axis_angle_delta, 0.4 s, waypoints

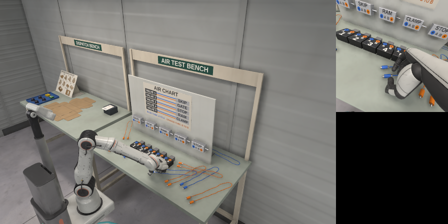R 504 -196 870, -1 37 -93, 100 1 0, 13, tips 24 42 154, 25 91 156, 9 61 105, -14 57 94, -31 56 85. Base. Camera -444 -1140 2063, 68 57 -46, 63 -77 -2

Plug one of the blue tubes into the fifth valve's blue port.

position: -0.1 1.3 -2.1; rotation: 0.93 -0.36 -0.10 0.1; gripper: 1.3; thumb: 0.0 0.0 0.0; index: 0.0 0.0 0.0; middle: 0.0 0.0 0.0; ring: 0.0 0.0 0.0; little: 0.0 0.0 0.0
base: 0.0 0.0 0.0
